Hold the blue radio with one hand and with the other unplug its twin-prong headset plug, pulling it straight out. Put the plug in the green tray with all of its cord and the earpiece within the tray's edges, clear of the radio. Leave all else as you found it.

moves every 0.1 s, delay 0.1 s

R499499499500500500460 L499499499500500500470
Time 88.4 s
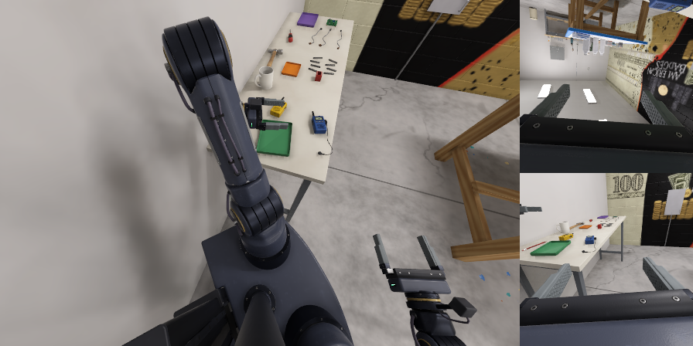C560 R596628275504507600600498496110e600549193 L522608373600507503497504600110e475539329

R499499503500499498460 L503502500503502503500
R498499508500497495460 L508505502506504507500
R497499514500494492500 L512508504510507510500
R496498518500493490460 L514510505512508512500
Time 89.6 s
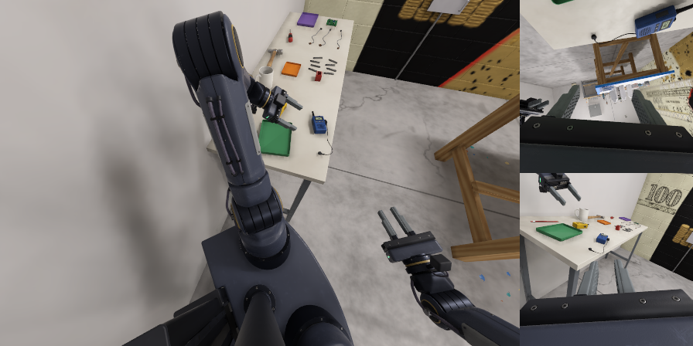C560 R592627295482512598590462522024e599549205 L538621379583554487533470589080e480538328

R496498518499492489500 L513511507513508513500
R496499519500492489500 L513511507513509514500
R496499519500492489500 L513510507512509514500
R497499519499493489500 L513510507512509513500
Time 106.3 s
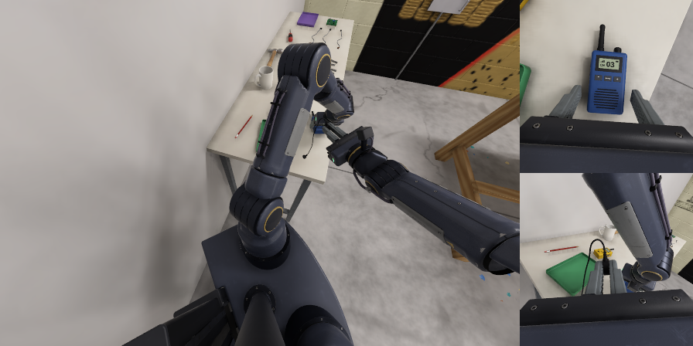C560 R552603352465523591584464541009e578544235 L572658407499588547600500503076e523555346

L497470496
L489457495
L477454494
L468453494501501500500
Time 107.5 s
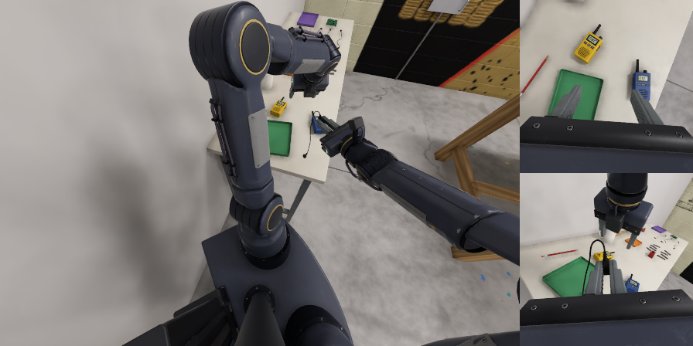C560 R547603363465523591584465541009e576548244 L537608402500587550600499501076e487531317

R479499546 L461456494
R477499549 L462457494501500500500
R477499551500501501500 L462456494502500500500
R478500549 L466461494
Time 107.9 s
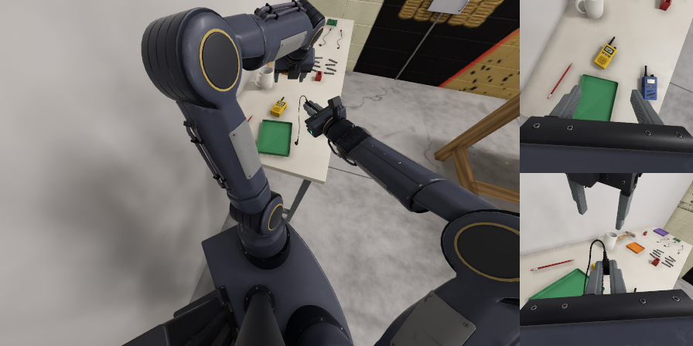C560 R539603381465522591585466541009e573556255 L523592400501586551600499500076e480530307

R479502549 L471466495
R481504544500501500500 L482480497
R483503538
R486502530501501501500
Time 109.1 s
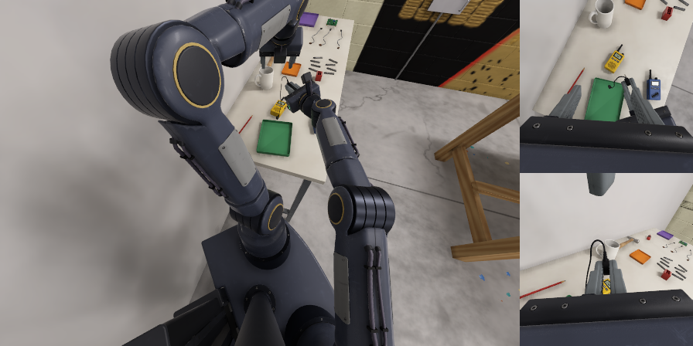C560 R527606409466522592586467539009e547582277 L514582399501585552600499500076e475530299

hold
hold
hold
hold
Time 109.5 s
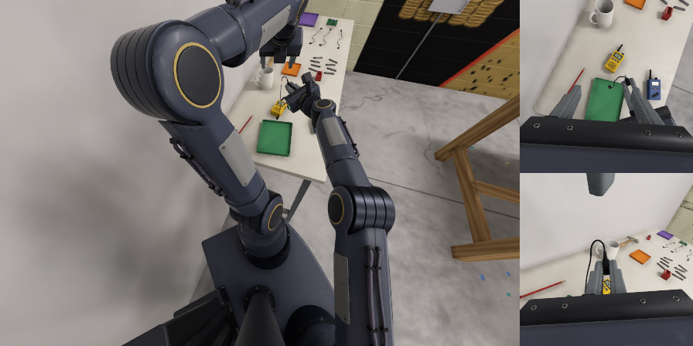C560 R527606409466522592586467539009e547582277 L514582399501585552600499500076e475530299

hold
hold
R502511497
R504524496
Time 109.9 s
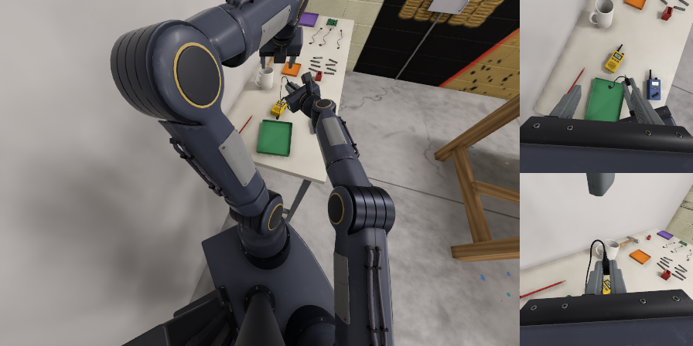C560 R527606409466522592586467539009e547582277 L514582399501585552600499500076e475530299

R506536494499500500500
R504538489498500499500
R498531477494500498500
R490522464490500496500e511468487
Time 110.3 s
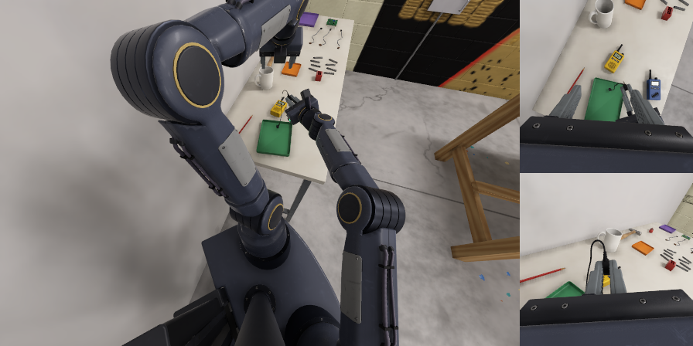C560 R529622404467526591586468540009e556583276 L514582398501585552600499500076e475530299

R485516460488499495500e498461484
R485519461487499495500e483465486
R488522466485500494500e461470489
R490522469482500493500e444477491
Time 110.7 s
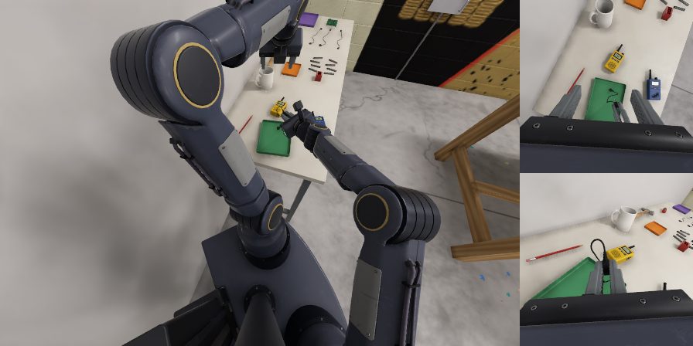C560 R523630390468544584583470547009e550569271 L513582399501585552600499500076e475530299

R492521473482500493500e441486493
R493521474482500493500e446496494
R493523477482500493500e453506498
R495524480481501493500
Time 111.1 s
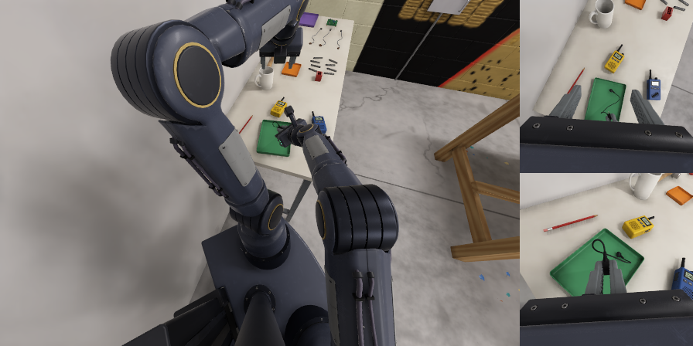C560 R520639380473566570580475554009e530566268 L514582399501585552600499500076e475530299

R497522487482501493500
R499522491483500493500
R501521495483500493500
R502521497483500494500
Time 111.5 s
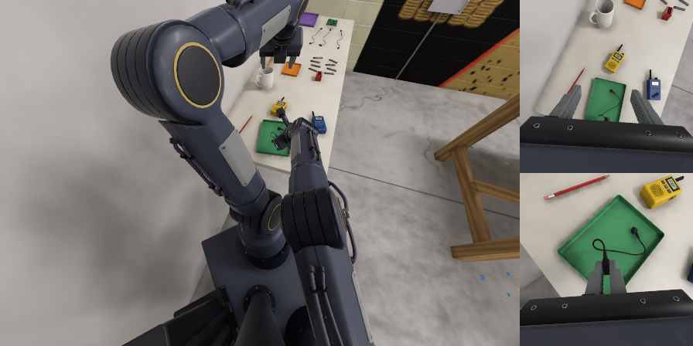C560 R520649376481584551578482559009e521576272 L514582399501585552600499500076e475530299

R502519498485500494500
R502517498489500496500
R501515498494500498500
R500515498
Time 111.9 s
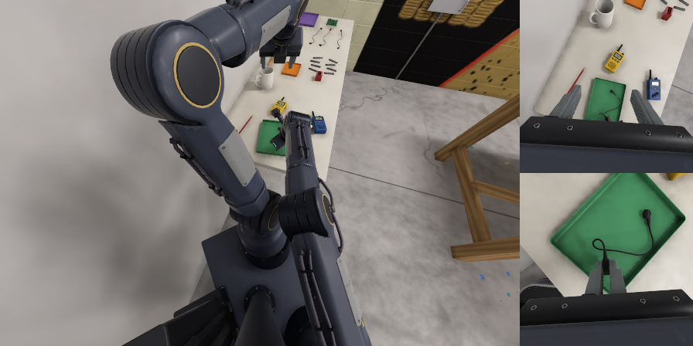C560 R521656375487592536578487562009e523588277 L514582399501585552600499500076e475530299

R500510499
hold
hold
hold
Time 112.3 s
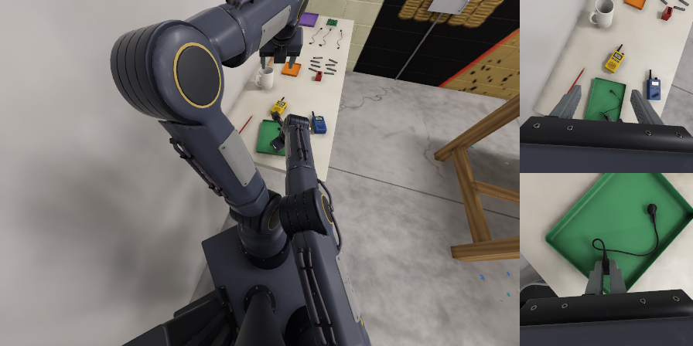C560 R521659376486592536578487562009e524590278 L514582399501585552600499500076e475530299

hold
hold
hold
hold
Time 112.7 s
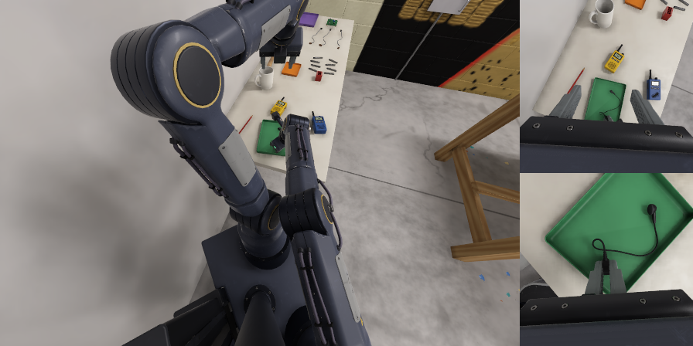C560 R521659376486592536578487562009e524590278 L514582399501585552600499500076e475530299

hold
hold
hold
hold
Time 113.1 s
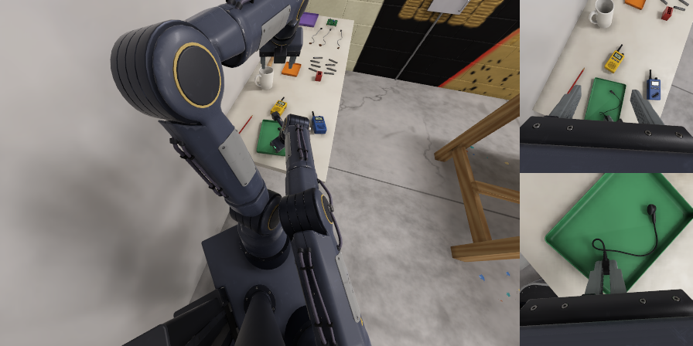C560 R521659376486592536578487562009e524590278 L514582399501585552600499500076e475530299

hold
hold
hold
hold
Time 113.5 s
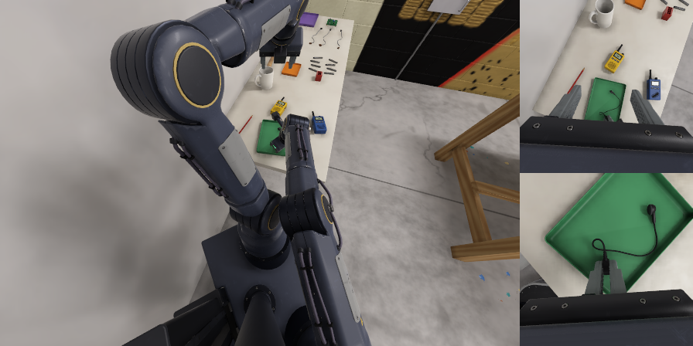C560 R521659376486592536578487562009e524590278 L514582399501585552600499500076e475530299

hold
hold
hold
hold
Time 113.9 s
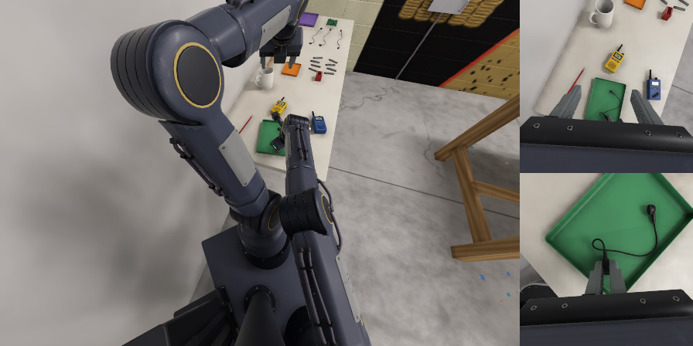C560 R521659376486592536578487562009e524590278 L514582399501585552600499500076e475530299

hold
hold
hold
hold
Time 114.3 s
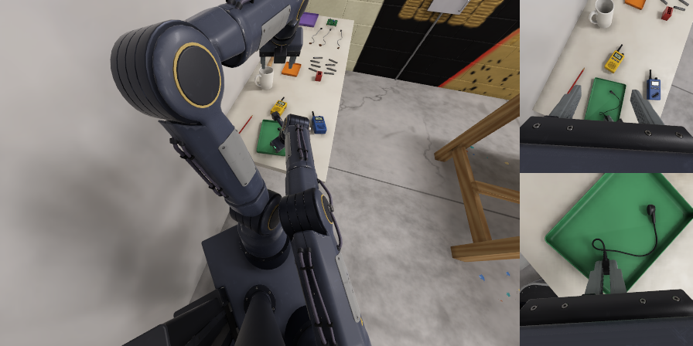C560 R521659376486592536578487562009e524590278 L514582399501585552600499500076e475530299

hold
hold
hold
hold
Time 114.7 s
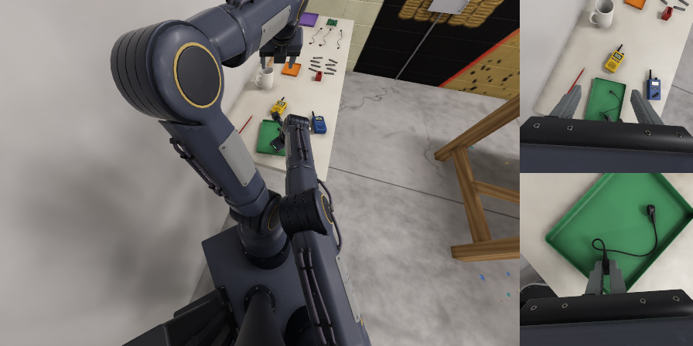C560 R521659376486592536578487562009e524590278 L514582399501585552600499500076e475530299

hold
hold
hold
hold
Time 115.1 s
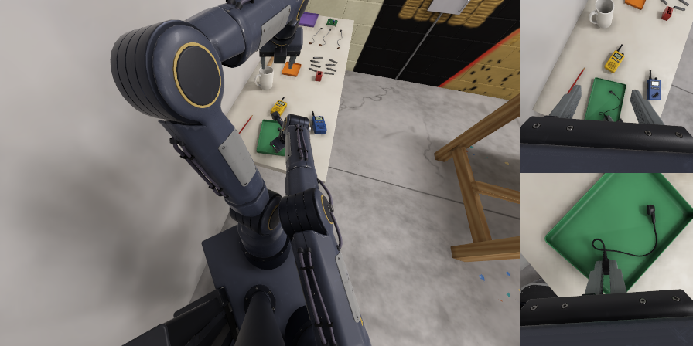C560 R521659376486592536578487562009e524590278 L514582399501585552600499500076e475530299

hold
hold
R500499498500500500510
hold
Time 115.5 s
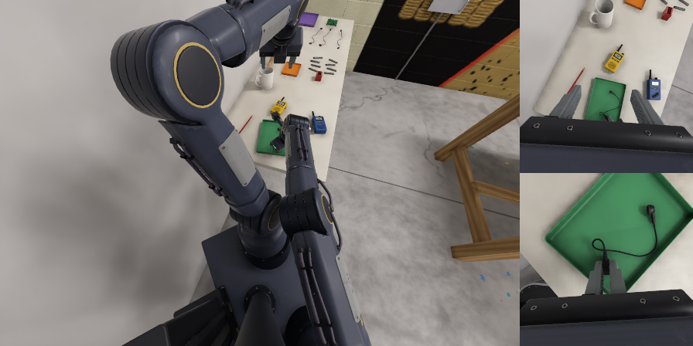C560 R521659376486592536578487562009e524590277 L514582399501585552600499500076e475530299

hold
hold
hold
R500492497
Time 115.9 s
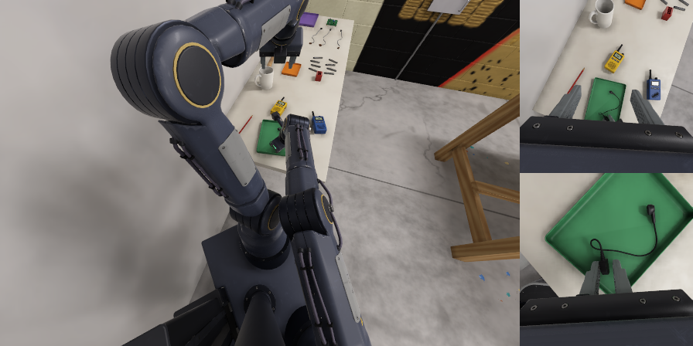C560 R521659375486592536578487562019e523590277 L514582399501585552600499500076e475530299

R502481493500500500540
R503470490500500500540
R503463489500500500537
R503456489
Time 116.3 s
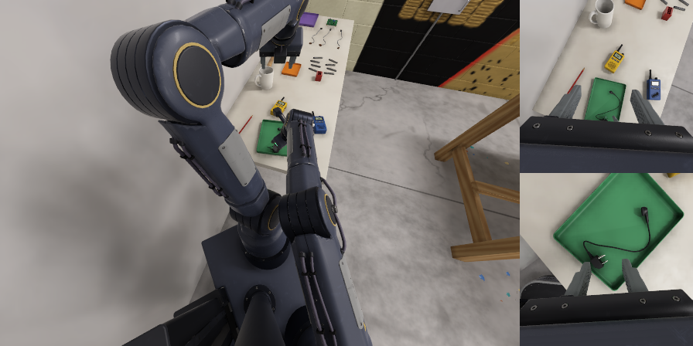C560 R522649373486592536578488562059e522581274 L514582399501585552600499500076e475530299

R503450489
R504451489
R503458490
R502473493
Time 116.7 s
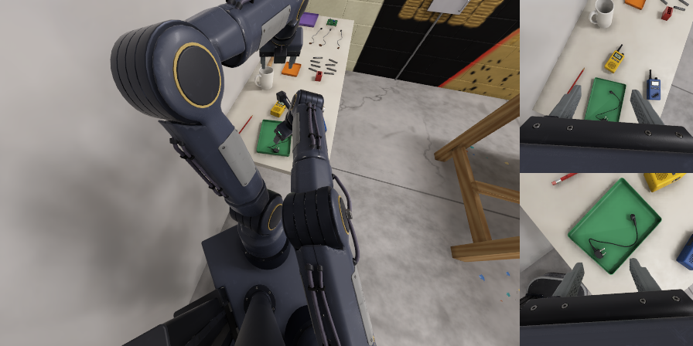C560 R523632369486592536577487562070e523572271 L514582399501585552600499500076e475530299

R500488497
R500497499
hold
hold
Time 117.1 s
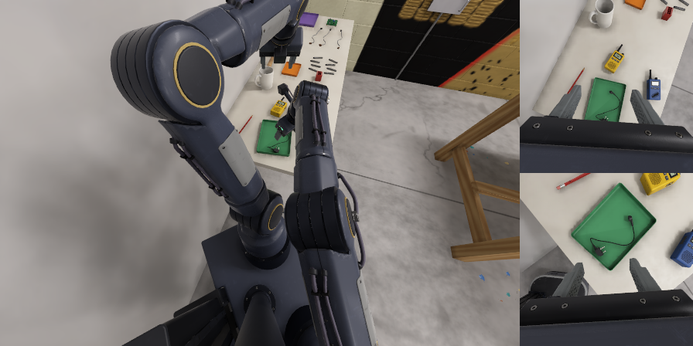C560 R523627368486592536578488562070e523569269 L514582399501585552600499500076e475530299

hold
hold
hold
hold
